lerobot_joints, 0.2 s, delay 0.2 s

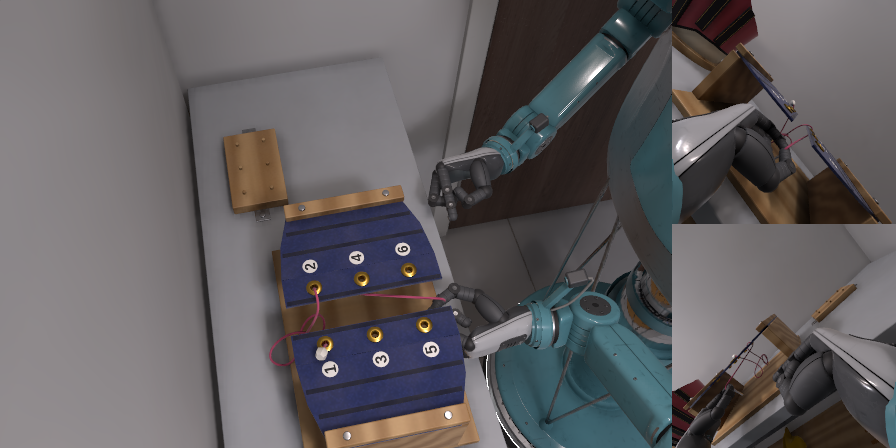R joints -23 27 -18 99 7 28 96, 351 -157 813, 45 89 0, 89 -45 1, 0, tips 21 44 80, 18 47 124, 6 44 74. L joints 37 18 -100 88 110 77 26, 436 -21 840, 63 -77 6, -77 -64 0, 0, tips 17 -40 105, 20 -48 107, 7 -45 62. Torso joints 304. Base. Camera 636 326 1674, -11 -51 -85, -97 25 -3
{"right_j1.pos": -22.7, "right_j2.pos": 26.7, "right_j3.pos": -18.1, "right_j4.pos": 99.2, "right_j5.pos": 7.2, "right_j6.pos": 28.1, "right_j7.pos": 95.7, "right_grip.pos": 0, "right_thumb_x.pos": 21.3, "right_thumb_y.pos": 44.1, "right_thumb_z.pos": 80.2, "right_index_x.pos": 17.5, "right_index_y.pos": 46.8, "right_index_z.pos": 124.2, "right_middle_x.pos": 6.2, "right_middle_y.pos": 43.6, "right_middle_z.pos": 74.2, "left_j1.pos": 37.4, "left_j2.pos": 18.3, "left_j3.pos": -99.6, "left_j4.pos": 87.6, "left_j5.pos": 110.5, "left_j6.pos": 76.9, "left_j7.pos": 26.4, "left_grip.pos": 0, "left_thumb_x.pos": 17.3, "left_thumb_y.pos": -39.9, "left_thumb_z.pos": 105.3, "left_index_x.pos": 19.8, "left_index_y.pos": -48.4, "left_index_z.pos": 106.7, "left_middle_x.pos": 6.9, "left_middle_y.pos": -45.1, "left_middle_z.pos": 62.5, "t1.pos": 303.6, "forward.pos": 0.0, "left.pos": 0.0, "turn_left.pos": 0.0}

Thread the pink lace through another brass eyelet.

{"right_j1.pos": -22.8, "right_j2.pos": 26.7, "right_j3.pos": -18.0, "right_j4.pos": 99.3, "right_j5.pos": 7.2, "right_j6.pos": 28.1, "right_j7.pos": 95.7, "right_grip.pos": 0, "right_thumb_x.pos": 20.9, "right_thumb_y.pos": 44.4, "right_thumb_z.pos": 80.3, "right_index_x.pos": 17.6, "right_index_y.pos": 47.7, "right_index_z.pos": 124.6, "right_middle_x.pos": 6.6, "right_middle_y.pos": 43.5, "right_middle_z.pos": 74.5, "left_j1.pos": 35.4, "left_j2.pos": 24.5, "left_j3.pos": -101.6, "left_j4.pos": 103.1, "left_j5.pos": 105.2, "left_j6.pos": 84.1, "left_j7.pos": 21.1, "left_grip.pos": 0, "left_thumb_x.pos": 19.8, "left_thumb_y.pos": -54.7, "left_thumb_z.pos": 96.6, "left_index_x.pos": 22.7, "left_index_y.pos": -34.3, "left_index_z.pos": 96.5, "left_middle_x.pos": 6.9, "left_middle_y.pos": -45.1, "left_middle_z.pos": 62.8, "t1.pos": 303.1, "forward.pos": 0.0, "left.pos": 0.0, "turn_left.pos": 0.0}
